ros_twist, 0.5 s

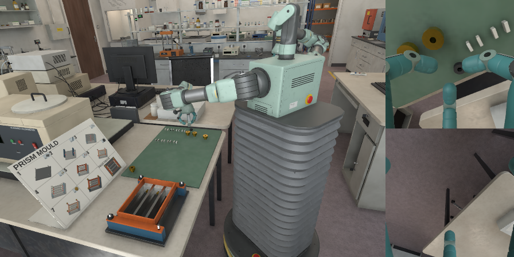R 285 -301 372, 0 0 -100, 72 70 0, 142, tips 0 -82 147, 71 41 147, -71 41 147. L 543 195 65, -1 0 -100, 79 61 -1, 33, tips 0 25 133, 21 -12 132, -21 -12 133. Base. Camera -598 861 692, 76 -47 -44, -55 -84 -6

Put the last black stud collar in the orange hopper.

right_twist: {linear: {x: 0.000, y: -0.001, z: 0.000}, angular: {x: 0.00, y: 0.00, z: 0.00}}
right_gripper: {position: 0.142}
right_thumb: {thumb_x: 0.000, thumb_y: 0.000, thumb_z: 0.000}
right_index: {index_x: 0.000, index_y: 0.000, index_z: 0.000}
right_middle: {middle_x: 0.000, middle_y: 0.000, middle_z: 0.000}
left_twist: {linear: {x: 0.030, y: -0.042, z: -0.011}, angular: {x: 0.00, y: 0.00, z: -0.03}}
left_gripper: {position: 0.033}
left_thumb: {thumb_x: 0.000, thumb_y: 0.000, thumb_z: 0.000}
left_index: {index_x: 0.000, index_y: 0.000, index_z: 0.000}
left_middle: {middle_x: 0.000, middle_y: 0.000, middle_z: 0.000}
cmd_vel: {linear: {x: 0.000, y: 0.000}, angular: {z: 0.000}}
